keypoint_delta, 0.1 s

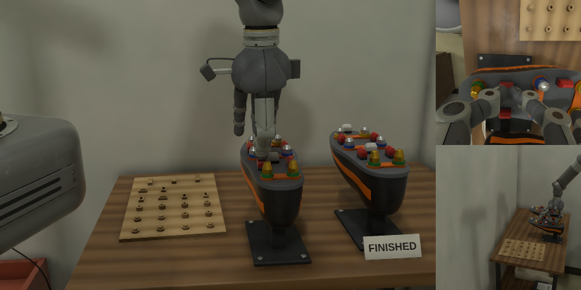R 69 236 735, 0 100 3, -4 -3 100, 0, tips 0 -11 175, 30 106 170, 0 8 178, -30 106 170. Base. Camera 427, -1 30 95, 100 3 0

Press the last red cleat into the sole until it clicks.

R500494499499500500499500500t500496499i500512491m500502498r500513491 B500500500
